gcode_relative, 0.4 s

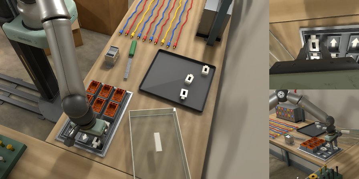R 545 -427 29, 18 0 -98, -98 0 -18, 36. Base. Camera 774 -690 814, -19 54 -82, 94 35 2

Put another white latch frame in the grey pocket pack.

G91 G1 X1.0 Y0.4 Z18.7
